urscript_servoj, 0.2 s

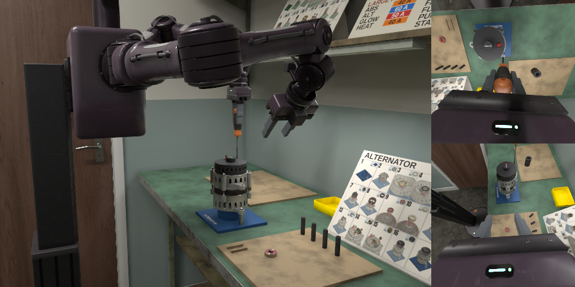R joints 93 81 -83 106 -76 42 35, 432 -265 363, 0 70 -71, 100 -1 -1, 50. L joints 125 23 -119 93 -74 31 148, 514 112 352, 0 0 -100, 13 99 0, 32. Torso joints 888. Base. Camera -87 -1055 494, 40 90 -17, 91 -40 0
servoj([1.6222, 1.4216, -1.4424, 1.8544, -1.3301, 0.7389, 0.6079]) # right
rq_move(140) # right
servoj([2.1786, 0.3998, -2.0774, 1.6197, -1.2958, 0.5361, 2.5914]) # left
rq_move(182) # left
set_torso([0.888])
set_base([0.000, 0.000, 0.0000])

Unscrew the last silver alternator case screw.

servoj([1.6163, 1.3956, -1.4365, 1.9285, -1.2961, 0.6586, 0.7596]) # right
rq_move(191) # right
servoj([2.2203, 0.3879, -2.1144, 1.6268, -1.2683, 0.5745, 2.3485]) # left
rq_move(201) # left
set_torso([0.887])
set_base([0.000, 0.000, 0.0002])
